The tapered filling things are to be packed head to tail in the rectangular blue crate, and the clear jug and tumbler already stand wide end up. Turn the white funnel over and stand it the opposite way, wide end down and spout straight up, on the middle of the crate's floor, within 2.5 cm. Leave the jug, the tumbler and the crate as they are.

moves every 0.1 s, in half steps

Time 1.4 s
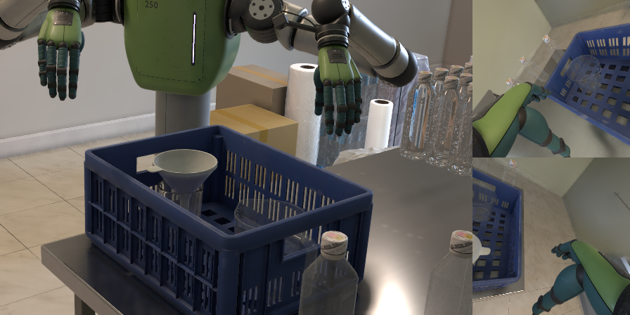C520 R428587581500600501512501401096t515488623i521606624m504606625r487607622l472604602e372578660 L548599586500600500488500599096t515512623i521394624m504394625r487393622l472396602e598589665

hold
R511502507498502500500t500506501i500494501m500494500r500494500l500496502
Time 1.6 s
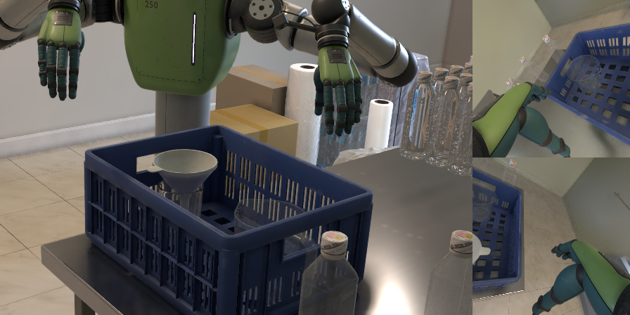C520 R428587581500600501512501401096t515488623i521605624m504606625r487606622l472604602e372578660 L548599586500600500488500599096t515512623i521394624m504394625r487393622l472396602e598589665

R530504517496502500500t500511501i500489501m500488500r500488500l500491504
R553506530492504501500t500512501i500488501m500488500r500488500
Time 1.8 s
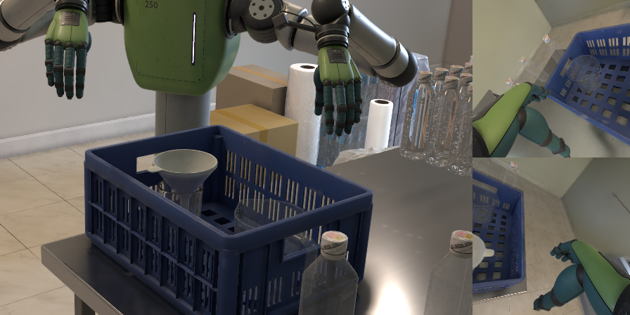C520 R432588584500600498511498401085t515496624i521596626m504598625r487598622l472598605e372579659 L548599586500600500488500599096t515512623i521394624m504394625r487393622l472396602e598589665

R572508542488506501500t500513500i500488500m500488500r500488500
R583512550486508500500t500512500i500489500m500488500r500488500l501495503
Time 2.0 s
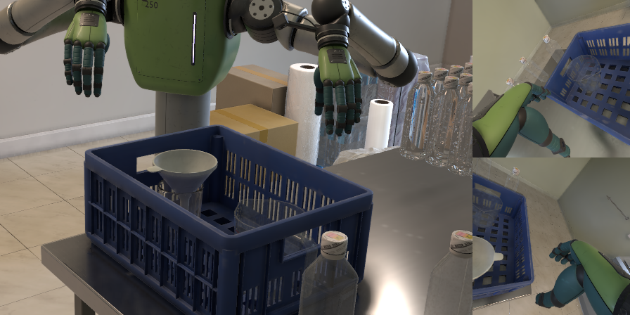C520 R440589589500600493508493401071t515504624i521589626m504591625r488591622l472595606e374581659 L548599586500600500488500599096t515512623i521394624m504394625r487393622l472396602e598589665

R589514552484508500500t500512500i500489500m500488500r500488500l501490503
R591516552484510500500t500511500i500489500m500488500r500488500l500488503e538502482
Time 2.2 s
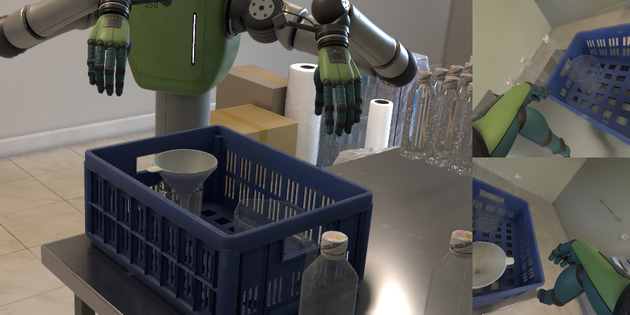C520 R450591594500599487505487401056t515511624i521582626m504583625r488583622l473588609e377583657 L548599586500600500488500599096t515512623i521394624m504394625r487393622l472396602e598589665

R593518553484510500500t500506500i500498500m500499500r500495500l500491501e538480480
R591520552482510502500t501519497i500492499m500496499r500496500l500493500e547480479
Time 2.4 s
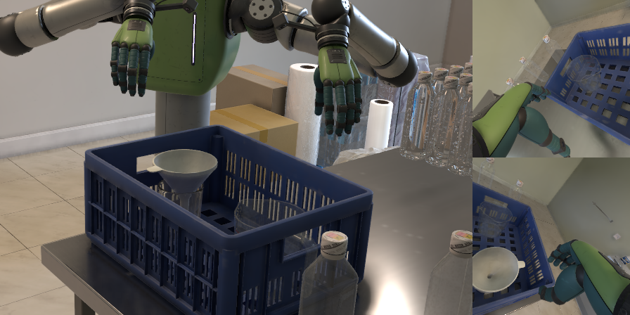C520 R460592600498598480501480402049t515516624i521579626m504580625r488579622l472582609e382581655 L548599586500600500488500599096t515512623i521394624m504394625r487393622l472396602e598589665

R589522552480510502500t500501500i500497500m500497500l500497500e557476478
R590528554478512500500t500505499i500494499l500497500e567476477
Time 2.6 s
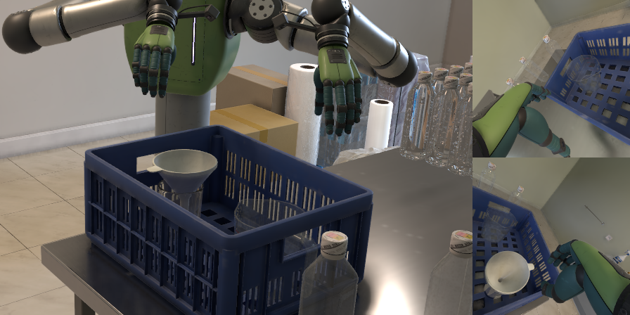C520 R470595605497596472497472404039t515522624i521575625m504577625r488577622l472580609e388579653 L548599586501600500488500599096t515512623i521394624m504394625r487393622l472396602e598589665

R589530552476514499500t499493501i500501500e579468479
R583536550474514501500l500499500e587460480
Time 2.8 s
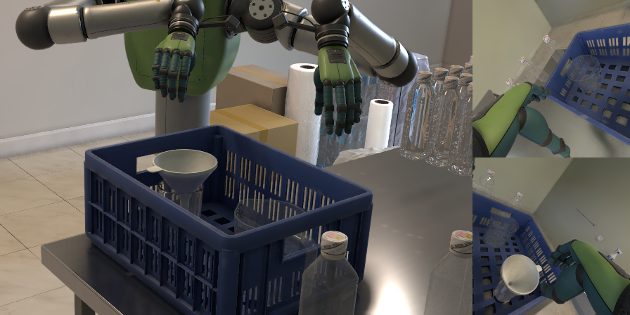C520 R479599611495593463492463407041t515520624i521575625m504576625r488577622l472579609e396575651 L548599586501600500488500599096t515512623i521394624m504394625r487393622l472396602e598589665

R575542545472516503500t500496501e594476484
R555538532478514502500e581502493
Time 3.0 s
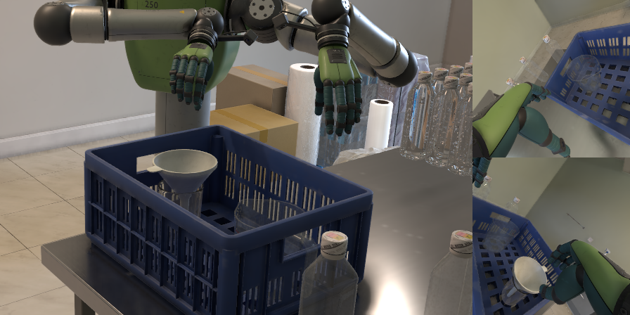C520 R486603615492588454487453413044t515517624i521576625m504576625r488577622l472579609e406572649 L548599586501600500488500599096t515512623i521394624m504394625r487393622l472396602e598589665

R540532523484510500500
R521522512492504499500
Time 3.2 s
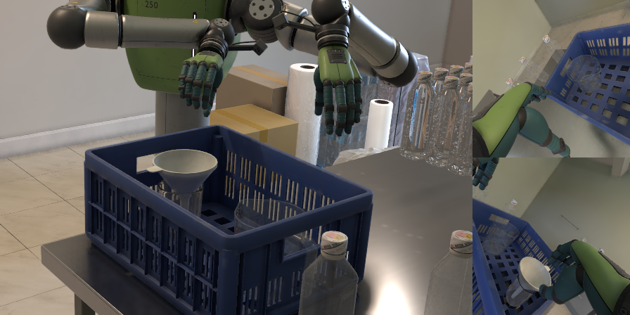C520 R490606617490586450484449416044t515517625i521576625m504576625r488577622l472579609e413574649 L548599586501600500488500599096t515512623i521394624m504394625r487393622l472396602e598589665

R507510507
hold
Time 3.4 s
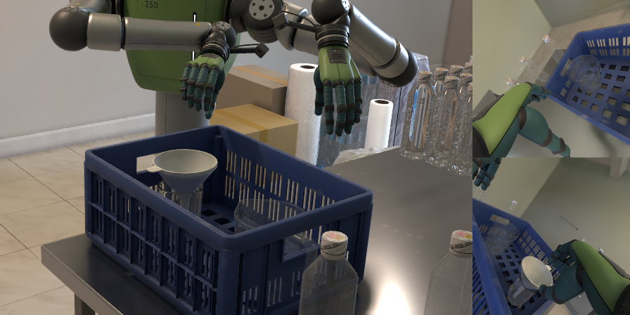C520 R490606617490586449484448416044t515517625i521576625m504576625r488577622l472579609e415575649 L548599586500600500488500599096t515512623i521394624m504394625r487393622l472396602e598589665

R500500500
hold
R499510494
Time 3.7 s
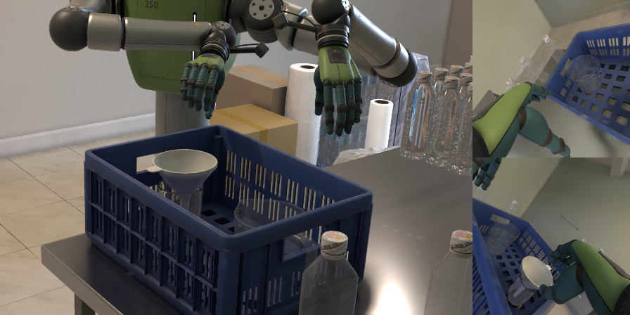C520 R490606617491586450484449416044t515517625i521576625m504576625r488577622l472579609e414575649 L548599586500600500488500599096t515512623i521394624m504394625r487393622l472396602e598589665

R495524487502500498500
R494538479
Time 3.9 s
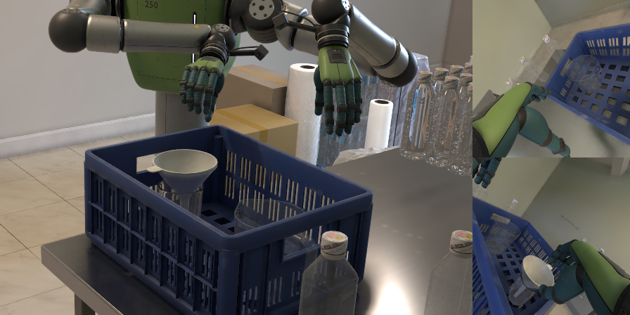C520 R490609616491586450484449415044t515517625i521576625m504576625r488577622l472579609e414576649 L548599586500600500488500599096t515512623i521394624m504394625r487393622l472396602e598589665

R493548473500500498500e487544505
R493552471500500498500e487568509
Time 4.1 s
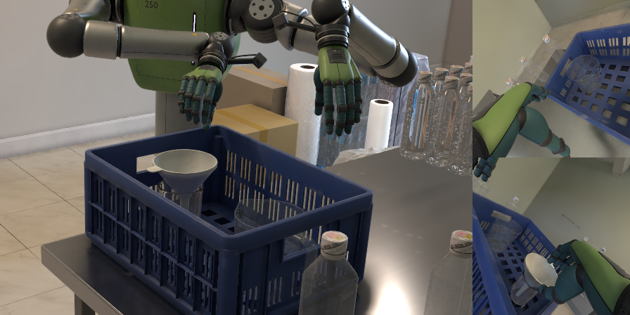C520 R489614613491586450484450415044t515517625i521576625m504576625r488577622l472579609e413580649 L548599586500600500488500599096t515512623i521394624m504394625r487393622l472396602e598589665

R493554469e488580513
R495552471e490580517
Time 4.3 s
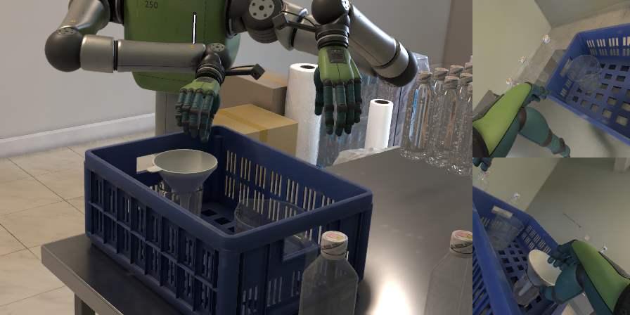C520 R489620610492587451484450415044t515517625i521576625m504576625r488577622l472579609e411589650 L548599586500600500488500599096t515512623i521394624m504394625r487393622l472396602e598589665

R495550471e494576519
R493546473e494570521
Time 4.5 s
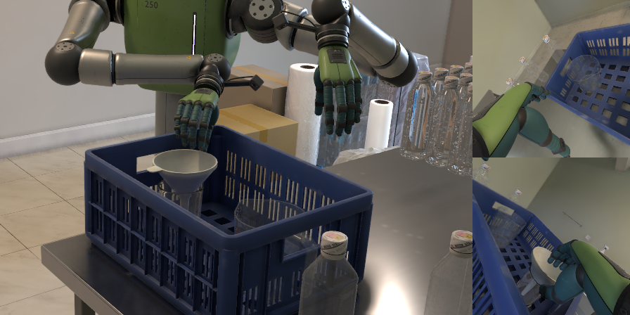C520 R488625607492587451484450415044t515517625i521576625m504576625r488577622l472579609e411597652 L548599586500600500488500599096t515512623i521394624m504394625r487393622l472396602e598589665

R494538479e498558520
R499522488e500536514
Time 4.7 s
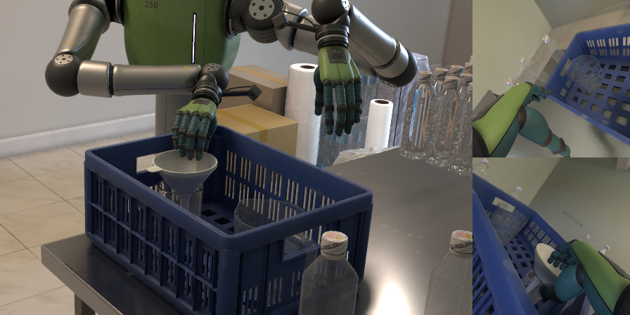C520 R488630604492587451484450415044t515517625i521576625m504576625r488577622l472579609e410604655 L548599586500600500488500599096t515512623i521394624m504394625r487393622l472396602e598589665

hold
hold
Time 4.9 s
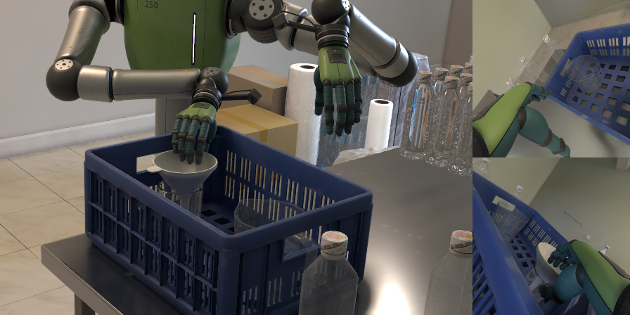C520 R488631603492587451484450415044t515517625i521576625m504576625r488577622l472579609e410605655 L548599586500600500488500599096t515512623i521394624m504394625r487393622l472396602e598589665

R500500500t500501500m500499500r500499500
Rt500506500i500495500m500495500r500495500l500496500
Rm500495500r500495500
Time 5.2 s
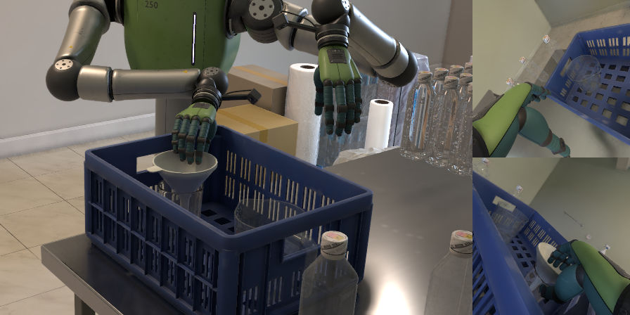C520 R488631603492587451484450415041t515519625i521575625m504575625r488575622l472578609e410605655 L548599586500600500488500599096t515512623i521394624m504394625r487393622l472396602e598589665

Rt500506500m500495500r500495500l500496500
Rt500505500i500496500m500495500r500495500l500495500
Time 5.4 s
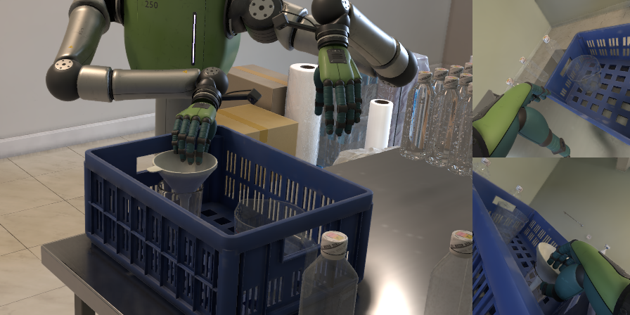C520 R488631603492587451484450415033t515523625i521571625m504571625r488572622l472575609e410605655 L548599586500600500488500599096t515512623i521394624m504394625r487393622l472396602e598589665

Rt500505500i500496500m500495500r500495500
Rt500505500i500496500m500495500r500495500l500495500
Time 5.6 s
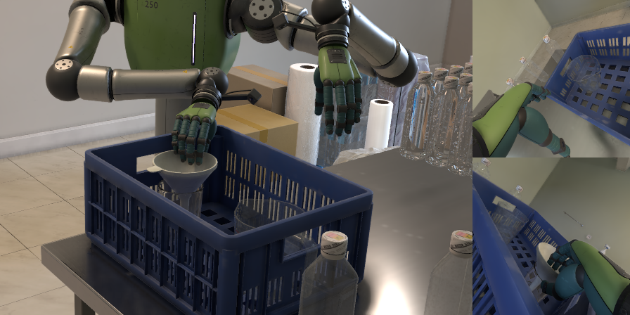C520 R488631603492587451484450415027t515526625i521569625m504568625r488568622l472572609e410605655 L548599586500600500488500599096t515512623i521394624m504394625r487393622l472396602e598589665

Rt500505500i500496500m500495500r500495500l500495500
Rt500505500i500496500m500495500r500495500l500495500
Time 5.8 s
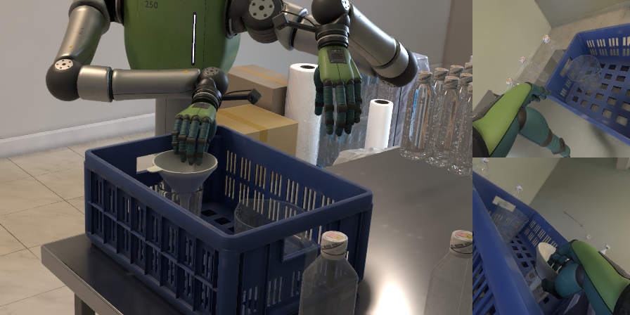C520 R488631603492587451484450415022t515529625i521567625m504565625r488565622l472569609e410605655 L548599586500600500488500599096t515512623i521394624m504394625r487393622l472396602e598589665

Rt500505500i500496500m500495500r500495500l500494500
Rt500505500i500496500m500495500r500495500l500494500
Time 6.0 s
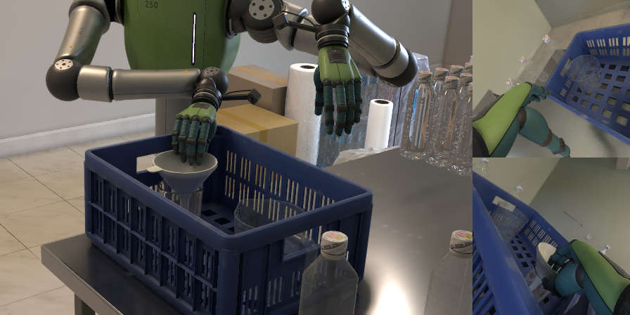C520 R488631603492587451484450415016t515532625i521564625m504562625r488562622l472565609e410605655 L548599586500600500488500599096t515512623i521394624m504394625r487393622l472396602e598589665

Rt500505500i500496500m500495500r500494500l500494500
Rt500505500i500496500m500495500r500494500l501494500
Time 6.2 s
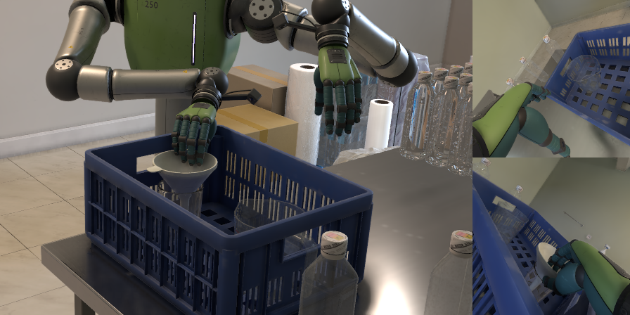C520 R488631603492587451484450415010t515535625i521562625m504559626r488559622l472561609e410605655 L548599586500600500488500599096t515512623i521394624m504394625r487393622l472396602e598589665

Rt500506500i500495500m500494500r500494500l501494500
Rt500506500i500495500m500494500r500494500l500494500
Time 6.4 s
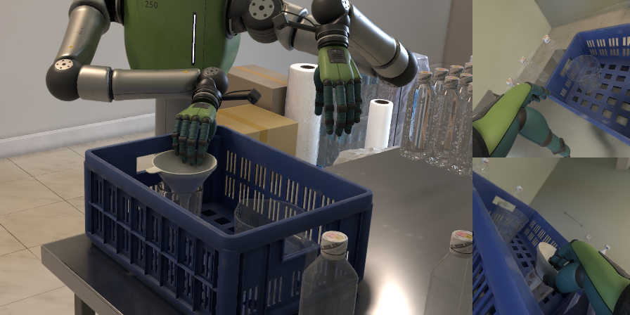C520 R488631603492587451484450415004t515538625i521559625m504555626r488555622l473558609e410605655 L548599586500600500488500599096t515512623i521394624m504394625r487393622l472396602e598589665

Rt500505500i500495500m500495500l500495500
Rt500507498i500498499m500500499
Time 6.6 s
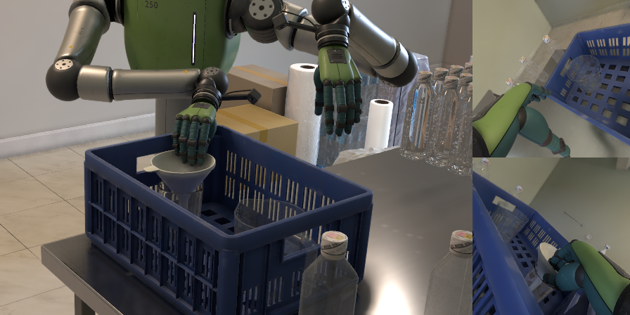C520 R488631603492587451484450415001t515539626i521558626m504552626r488552622l472554610e410605655 L548599586500600500488500599096t515512623i521394624m504394625r487393622l472396602e598589665

Rt501514494i500494497m500499498l500499500
Rt502521491i499491496m500497498
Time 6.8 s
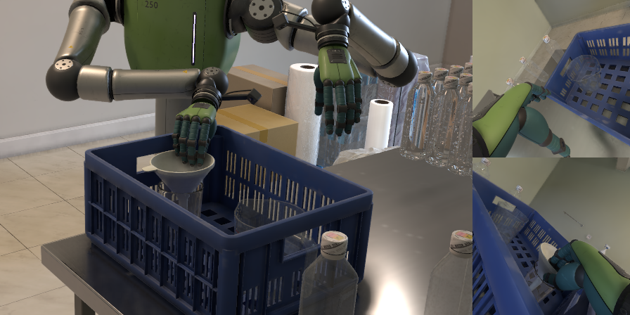C520 R488631603492587451484450415000t516540625i521559626m504552625r488551622l472553610e410605655 L548599586500600500488500599096t515512623i521394624m504394625r487393622l472396602e598589665

Rt501519492i499489496m500497498
Ri499488495m500496498r500496498l501498499
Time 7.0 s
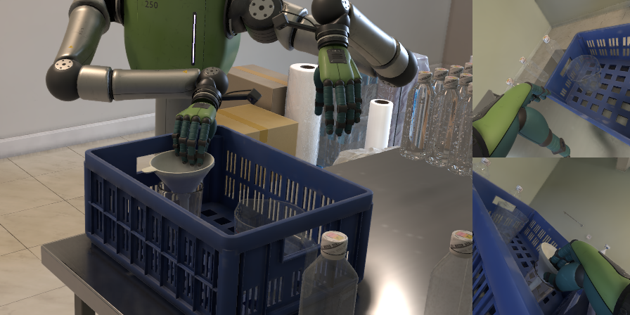C520 R488631603492587451484450415000t516542624i521559625m504552625r487551622l472554610e410605655 L548599586500600500488500599096t515512623i521394624m504394625r487393622l472396602e598589665

Ri500488496
hold
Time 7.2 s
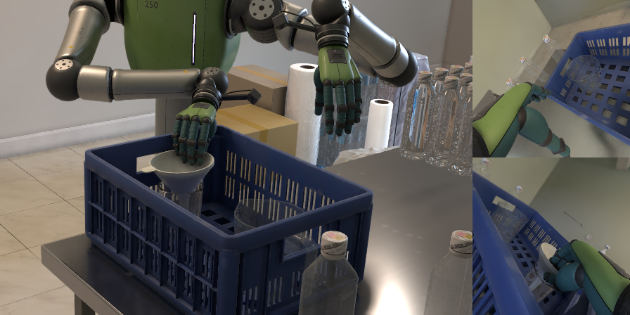C520 R488631603492587451484450415000t516541624i521558625m504551624r487550621l473553609e410605655 L548599586500600500488500599096t515512623i521394624m504394625r487393622l472396602e598589665

Lr500501500
R500490500 L496498500500500502500t500494501i500506501m500506500r500506500l500504502
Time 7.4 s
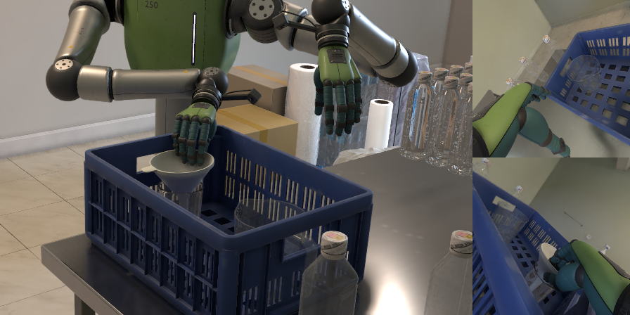C520 R488631603492587451484450415000t516541624i521558626m504551624r487550621l473552609e410605655 L548599586500600500488500599096t515512623i521394624m504394625r487393622l472396602e598589665

R500472500 L488492497501502506500t500489501i500511501m500512500r500512500l500509504
R500452500 L478488496503504512500t500488501i500512501m500512500r500512500
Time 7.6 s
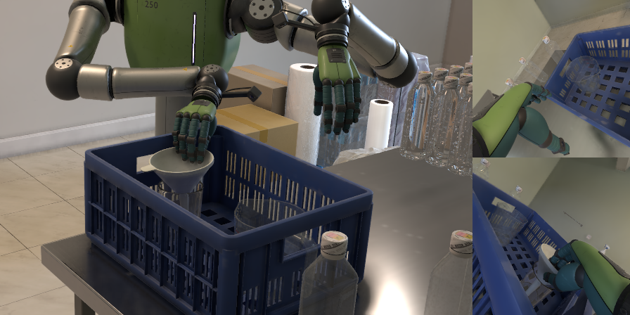C520 R488628604492587451484450415000t517541624i521558626m504551624r487550621l473553609e410604655 L547598586498600500488499599090t515506624i521401626m504400625r487400622l472400605e598590664

R500434500t499518492m501498499r501498500l499500500 L470486495502504516500t500487500i500512500m500512500r500512500
R498424502498500496500e500458486 L466482494502504520500t500488500i500511500m500512500r500512500l501505503
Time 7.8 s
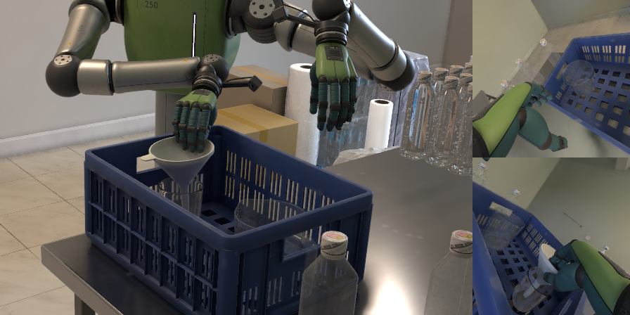C520 R488621603492587451484450415000t516541624i521558626m504551624r487550621l473553609e410602654 L544597585493600501490498599075t515498624i521409626m504408625r488408622l472404606e596592662

R496414502497500492500e488428479 L463478492503504525500t500488500i500511500m500512500r500512500l501510503
R492418501492498483500e478432483 L461478492505506525500t500488500i500511500m500512500r500512500l501515503
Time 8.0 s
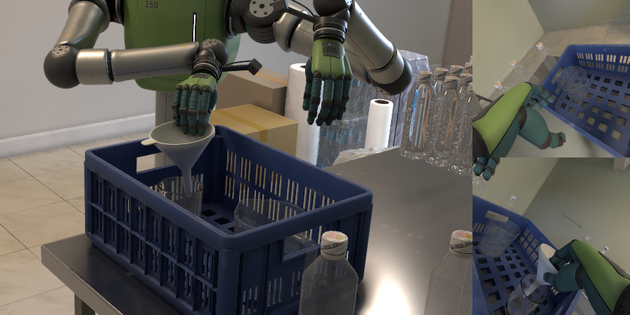C520 R487612604495586450482450415000t516541624i521558626m505551624r488550622l472553609e409595652 L539594584484599503492496600060t515491624i521416626m504416625r488416622l472409608e594594660

R492428501489496475500r500499499l501499500e468466494 L461480492503506525500t500489500i500511500m500512500r500512500l500515501
R490440503485496468500e466494502 L462482494503506525500t500491500i500505500m500505500r500505500l500511500
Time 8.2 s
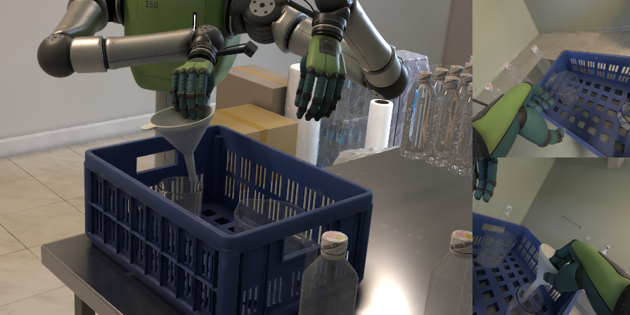C520 R487604604503584446479448417000t516541624i521558626m505551624r488550622l472553609e406590651 L535592583475597505495494600045t515483624i521423626m504423625r488423622l473420610e591595657

R490448503485498468500 L464482494503506525500t500498500i500505500m500505500r500504500l500503500
R488454501485498468500 L464484494503504525500t500498500r500502500l500502500
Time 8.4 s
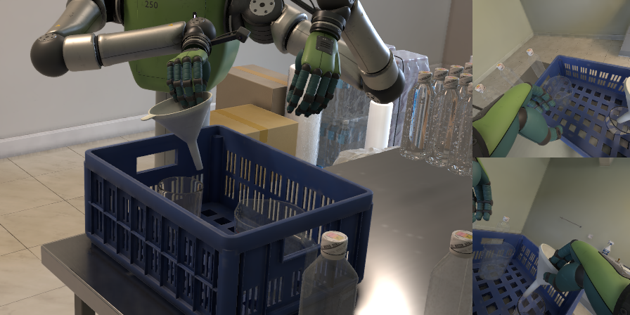C520 R486598604514580442473447420000t516541624i521558626m505551624r487550622l473553609e402591651 L531590583466594507498492600039t515480625i521426626m504426625r488425622l473424609e589597655

R486458500485496468500 L464484494503504527500t500498499i500504499
R486464502485496468500 L466486494505506527500t500490498i500506499m500503499
